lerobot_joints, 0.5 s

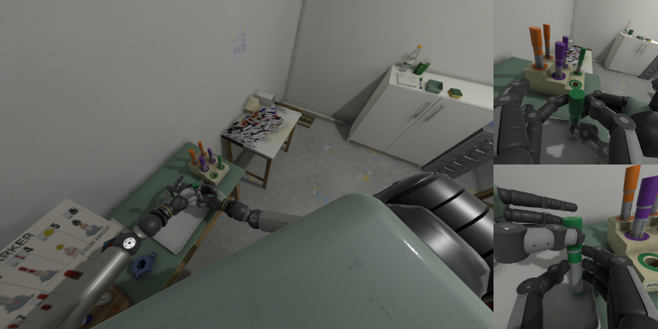R joints 2 20 -51 85 12 3 114, 523 25 71, 78 57 -24, 57 -82 -10, 15, tips 0 -17 144, 23 15 146, 0 15 146, -23 15 146. L joints 13 39 -51 96 -11 1 129, 537 34 125, 56 -75 -35, -77 -63 10, 18, tips 0 20 145, 23 -77 145, 0 -16 146, -23 -77 146. Torso joints 889. Base. Camera 118 -30 805, 52 -25 -82, -43 -90 0
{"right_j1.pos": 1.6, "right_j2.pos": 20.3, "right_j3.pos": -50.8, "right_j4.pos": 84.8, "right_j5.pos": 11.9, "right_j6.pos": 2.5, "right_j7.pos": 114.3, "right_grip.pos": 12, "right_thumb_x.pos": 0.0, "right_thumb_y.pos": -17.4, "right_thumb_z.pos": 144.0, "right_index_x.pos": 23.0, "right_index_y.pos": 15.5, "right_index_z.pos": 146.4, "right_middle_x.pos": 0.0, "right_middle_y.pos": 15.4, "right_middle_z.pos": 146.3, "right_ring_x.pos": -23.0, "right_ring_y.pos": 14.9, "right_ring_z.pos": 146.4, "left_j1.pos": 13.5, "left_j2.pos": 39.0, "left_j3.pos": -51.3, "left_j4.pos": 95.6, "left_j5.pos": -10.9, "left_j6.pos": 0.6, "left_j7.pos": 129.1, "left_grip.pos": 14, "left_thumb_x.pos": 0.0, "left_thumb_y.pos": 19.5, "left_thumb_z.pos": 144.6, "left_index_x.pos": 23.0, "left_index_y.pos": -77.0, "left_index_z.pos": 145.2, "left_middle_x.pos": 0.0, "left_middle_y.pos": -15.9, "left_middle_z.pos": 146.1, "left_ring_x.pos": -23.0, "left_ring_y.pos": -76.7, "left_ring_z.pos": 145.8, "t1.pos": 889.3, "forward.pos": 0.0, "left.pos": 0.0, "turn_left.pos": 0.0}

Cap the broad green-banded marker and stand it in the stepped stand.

{"right_j1.pos": 1.8, "right_j2.pos": 20.2, "right_j3.pos": -50.8, "right_j4.pos": 84.4, "right_j5.pos": 11.6, "right_j6.pos": 2.4, "right_j7.pos": 114.4, "right_grip.pos": 1, "right_thumb_x.pos": 0.0, "right_thumb_y.pos": 8.7, "right_thumb_z.pos": 130.4, "right_index_x.pos": 23.0, "right_index_y.pos": 0.9, "right_index_z.pos": 140.5, "right_middle_x.pos": 0.0, "right_middle_y.pos": -0.5, "right_middle_z.pos": 139.4, "right_ring_x.pos": -23.0, "right_ring_y.pos": -0.2, "right_ring_z.pos": 140.4, "left_j1.pos": 13.3, "left_j2.pos": 38.2, "left_j3.pos": -51.7, "left_j4.pos": 93.3, "left_j5.pos": -10.8, "left_j6.pos": 1.5, "left_j7.pos": 128.1, "left_grip.pos": 2, "left_thumb_x.pos": 0.0, "left_thumb_y.pos": -4.6, "left_thumb_z.pos": 133.3, "left_index_x.pos": 23.0, "left_index_y.pos": -78.0, "left_index_z.pos": 145.2, "left_middle_x.pos": 0.0, "left_middle_y.pos": 18.4, "left_middle_z.pos": 126.3, "left_ring_x.pos": -23.0, "left_ring_y.pos": -77.7, "left_ring_z.pos": 144.8, "t1.pos": 888.6, "forward.pos": -0.1, "left.pos": -0.1, "turn_left.pos": 0.0}
